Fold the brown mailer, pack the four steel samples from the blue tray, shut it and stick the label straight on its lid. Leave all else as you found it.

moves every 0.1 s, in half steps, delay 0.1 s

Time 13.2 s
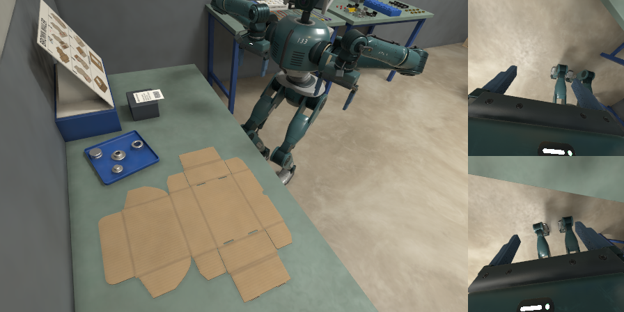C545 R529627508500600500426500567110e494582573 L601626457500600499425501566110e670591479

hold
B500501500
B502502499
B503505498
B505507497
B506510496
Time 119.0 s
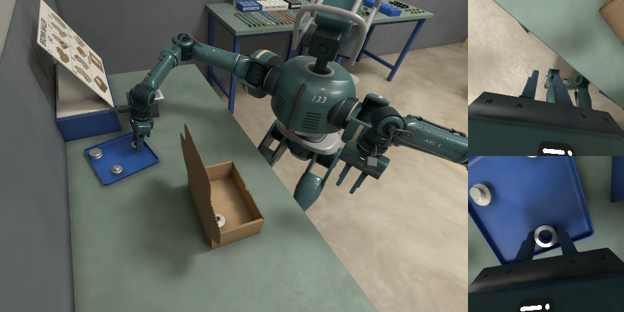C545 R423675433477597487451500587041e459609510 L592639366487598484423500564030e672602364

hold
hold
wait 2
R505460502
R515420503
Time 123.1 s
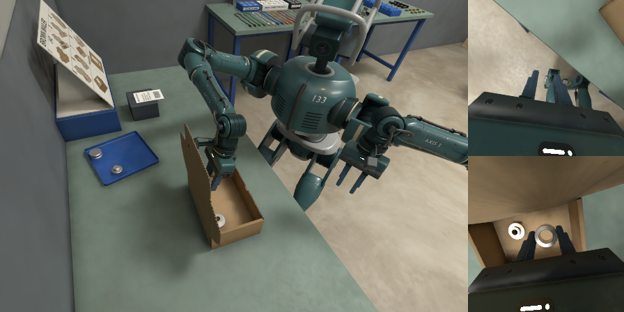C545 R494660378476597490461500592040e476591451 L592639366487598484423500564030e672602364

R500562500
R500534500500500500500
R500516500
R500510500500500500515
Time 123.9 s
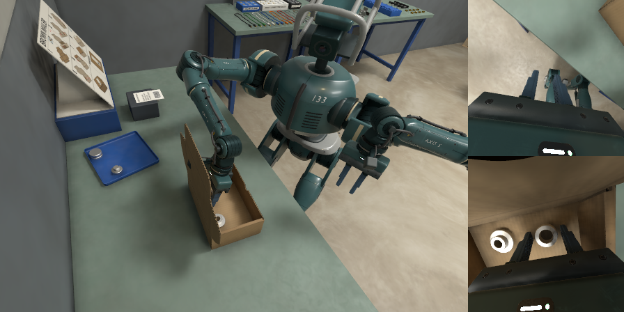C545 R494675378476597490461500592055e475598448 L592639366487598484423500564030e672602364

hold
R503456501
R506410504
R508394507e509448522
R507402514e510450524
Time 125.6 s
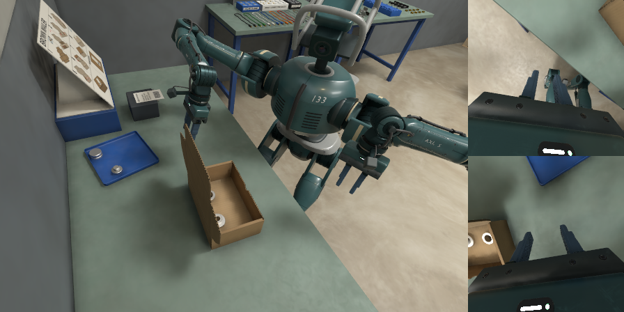C545 R471650427477597489459501591055e462593504 L592639366487598484423500564030e672602364

R396516499501488502500
R396514490501488502500
R398514490501488502500
R397514488501488502500
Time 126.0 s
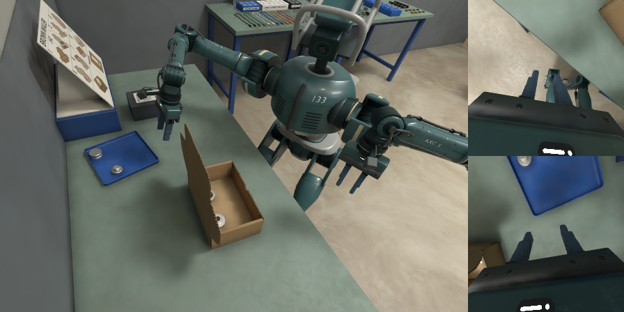C545 R445653427478597487450500586055e461601509 L592639366487598484423500564030e672602364

R395512489501488502500e495504482
R397512488499488503500e495500473
R397514488499488503500e493504465
R397514488498488501500e492508459
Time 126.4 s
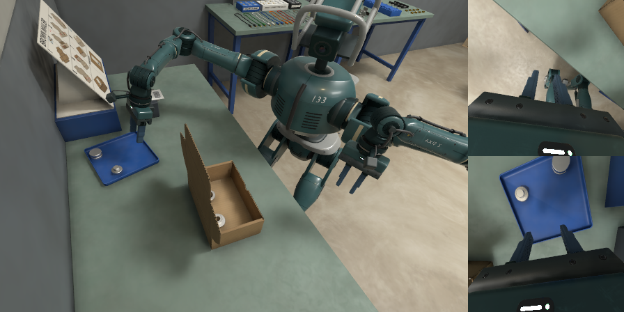C545 R422656425479597485442500581055e459602503 L592639366487598484423500564030e672602364

R396512486498488501500
R399512487499490503500
R409512488501490502500
R418510488501490502500
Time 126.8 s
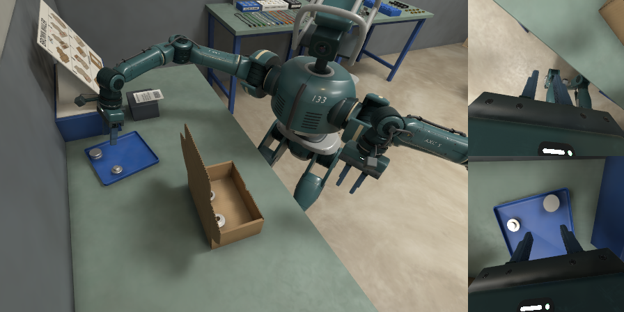C545 R402659423481597484436500577055e458604494 L592639366487598484423500564030e672602364

R435510488499492503500
R469506491
R493500495
hold
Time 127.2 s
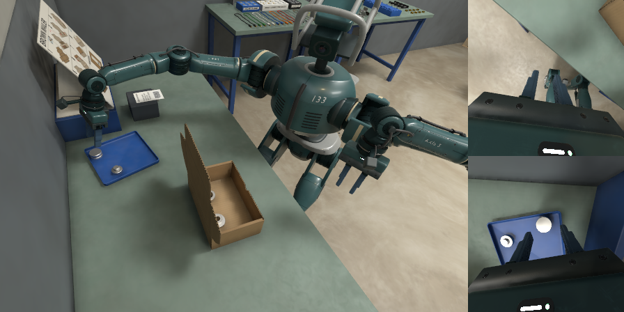C545 R391660421481597483432500574055e458608480 L592639366487598484423500564030e672602364

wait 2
R500500500
hold
R502500499
hold
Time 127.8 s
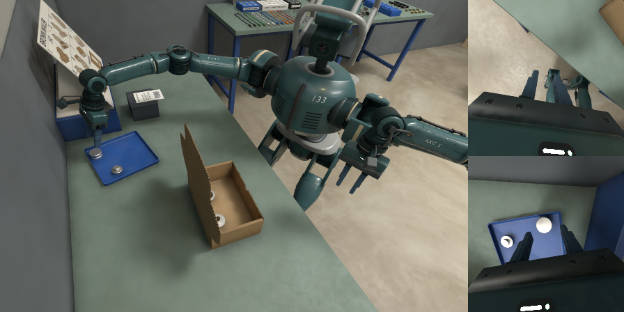C545 R391660421481597483432500574055e458608480 L592639366487598484423500564030e672602364

hold
R496524493
R491546487
R491554487
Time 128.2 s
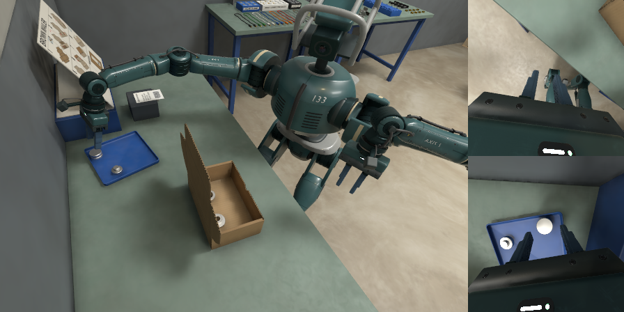C545 R391664420481597483432500574055e458609479 L592639366487598484423500564030e672602364

R495550491500498500500
R498544496
R499534498
R500518500
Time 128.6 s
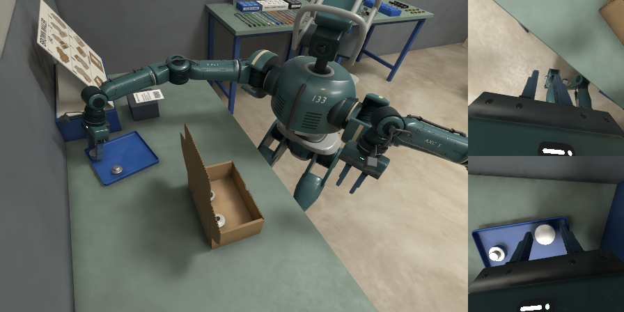C545 R390674419481597483432500573055e459615475 L592639366487598484423500564030e672602364

hold
hold
R500502500500500500460
R500502500500500500460
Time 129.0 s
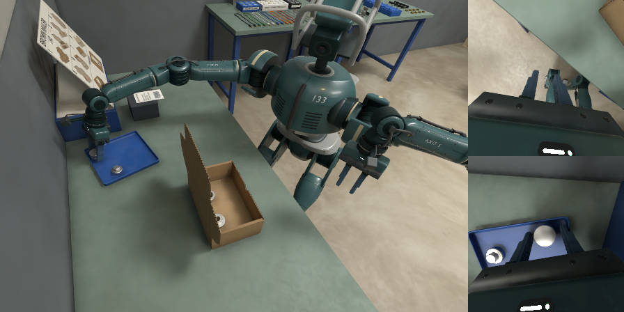C545 R390675418481596482432500573055e458616476 L592639366487598484423500564030e672602364

R500502500500500500460
R500502500499500498460
R500502500499500498490
R500502500500500500490
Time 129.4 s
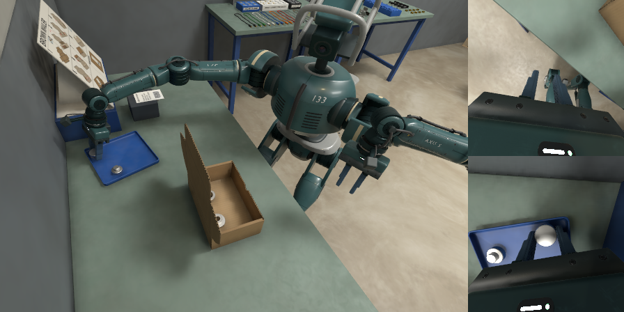C545 R390675418481596482432500573039e458616476 L592639366487598484423500564030e672602364

R500502500500500500490
hold
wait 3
R506458504e498470510
R516418505
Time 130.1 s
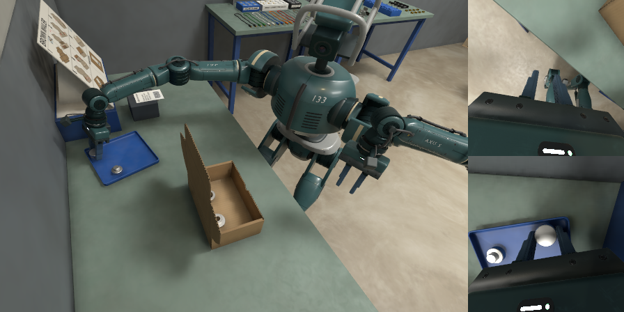C545 R390675419481597482432500573039e458616476 L592640366487598484423500564030e672602364

R542414508
R566440511
R585464512
R599478512e503474572
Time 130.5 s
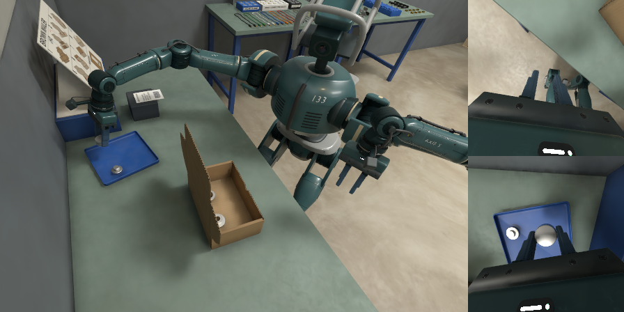C545 R401659421480596482432500573039e458606487 L592639366487598484423500564030e672602364

R603484512
R603486512
R603488512
R605486511
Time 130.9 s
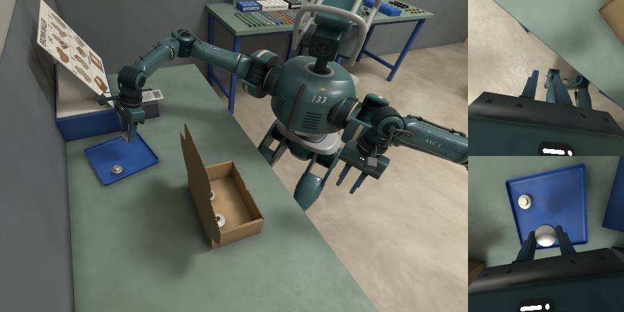C545 R424656423480596482432500573039e459602503 L592639366487598484423500564030e672602364

R605486511
R603486512e508490525
R603486512
R605486511
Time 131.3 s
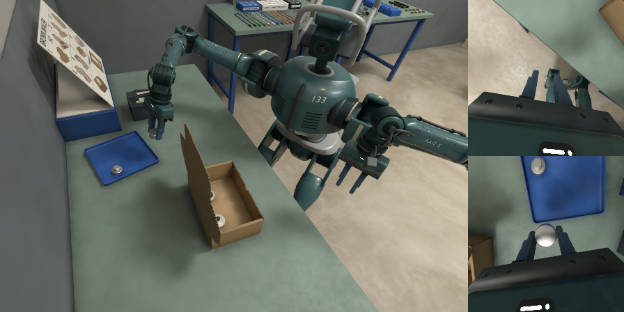C545 R447653426480596482432500573039e461601511 L592639366487598484423500564030e672602364

R606486509
R606486504
R601488486501506497500e502464461
R594492465501514497500e503450431
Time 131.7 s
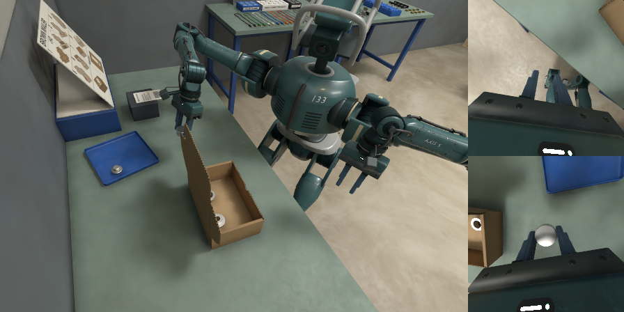C545 R470650428480596482432500574039e462599512 L592639366487598484423500564030e672602364

R583494442502524499500e506446402
R569496424500530500500e517448384
R562498414499532498500e525456379
R558500412499532498500e534466379
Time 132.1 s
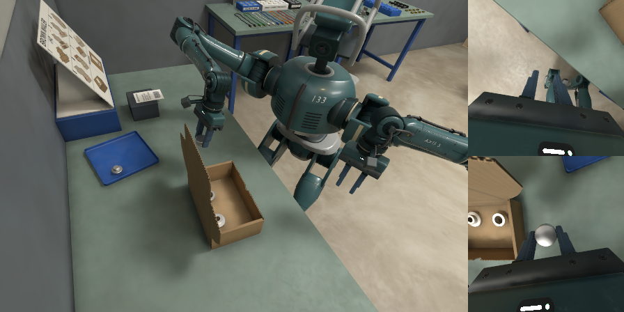C545 R487649414477597487448499585039e464587491 L592640366487598484423500563030e672602364

R554500409499524498500e539478388
R554502409497512499500e542490398
R554502409e545498405
R553502410e550502409
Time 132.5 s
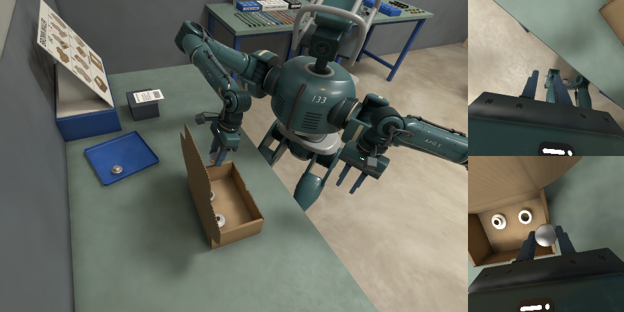C545 R499650394476597491462500592039e473582465 L592639366487598484423500564030e672602363

R552502408e554508414
R552504408e558514416
R553504410e563518421
R552502413e565522426
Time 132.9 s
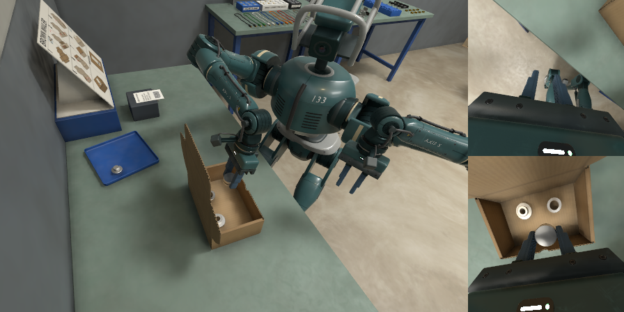C545 R511651374476597491462499592039e485584446 L592639366487598484423500564030e672602364

R534502440e547518451
R510500477
hold
R498496501500500500500
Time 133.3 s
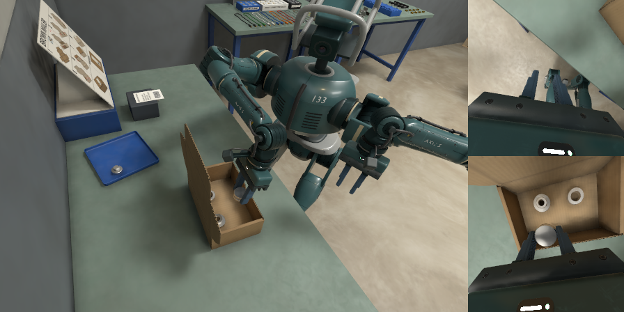C545 R517651364476597490461500592039e495587435 L592639366487598484423500564030e672602364

R500498500
R499502498
R494532496
R488570495
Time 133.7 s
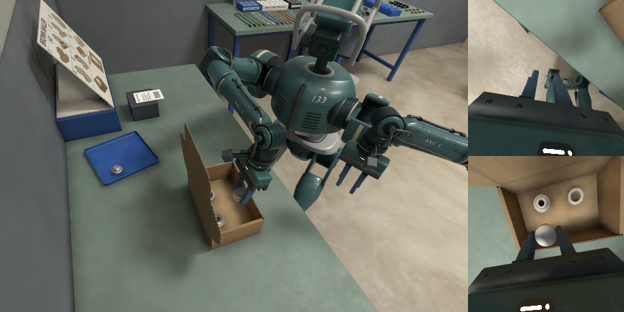C545 R517652364476597490462500592039e495587435 L592639366487598484423500564030e672602364

R489592497
R493592499e494540485
R497568499e499528489
R500536500e499518494
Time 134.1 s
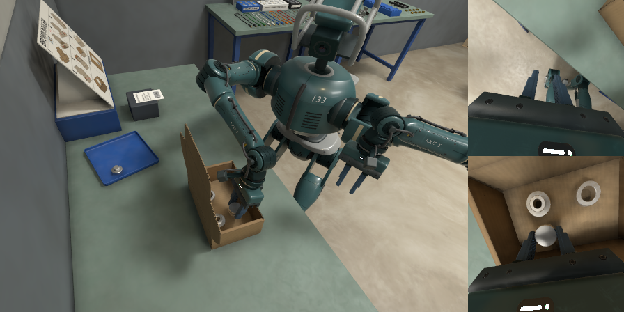C545 R515673363476597490461500592039e493598431 L592639366487598484423500564030e672602364

R500516500e501508497
R500512500500500500515
hold
hold
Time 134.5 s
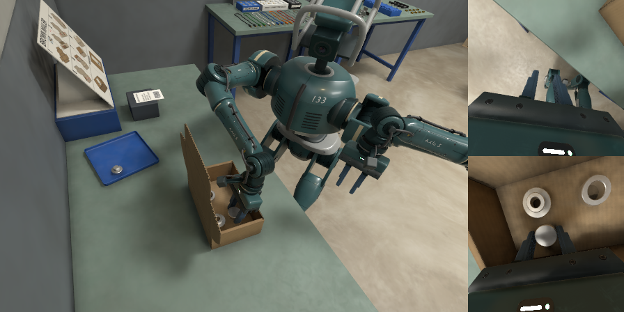C545 R515675363476596490461500592046e493599431 L592639366487598484423500564030e672602364

hold
hold
hold
R502458504
R505412506
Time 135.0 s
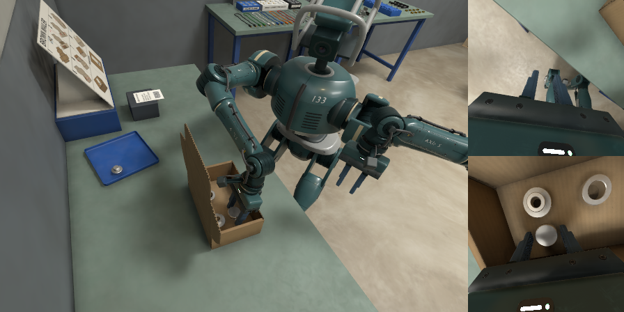C545 R515675363476597491461499592054e493599431 L592640366487598484423500564030e672602364

R504396516e498444526
R497406529500500500505e490444537
R479428551e470452551
R462454571e452464565
